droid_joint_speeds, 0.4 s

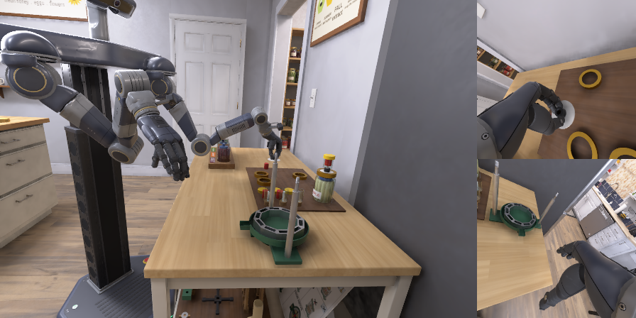R joints -62 47 50 112 -41 -98 -13, 475 -77 209, 0 0 -100, 100 0 0, 96, tips 15 -12 123, 21 106 124, 4 106 125, -13 107 122, -28 104 102. L joints 41 38 -5 78 -20 -86 37, 466 584 106, 1 0 -100, -23 -97 -1, 12, tips 15 -32 124, 24 -62 125, 6 -58 125, -9 -40 60, -21 -39 55. Torso joints 593. Base. Camera 927 -436 406, -53 80 -28, 82 56 5

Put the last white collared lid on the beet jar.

[0.00, 0.00, 0.00, 0.00, 0.00, 0.00, 0.00, 0.00, 0.000, 0.000, 0.000, 0.000, 0.000, 0.000, 0.000, 0.000, 0.000, 0.000, 0.000, 0.000, 0.000, 0.000, 0.000, 0.29, -0.33, 0.05, 0.88, 0.06, -0.44, -0.37, 1.00, 0.000, 0.000, 0.000, 0.000, 0.000, 0.000, 0.000, 0.000, 0.000, 0.000, -0.002, -0.004, -0.002, -0.004, -0.007, 0.000, 0.000, 0.000, 0.000]
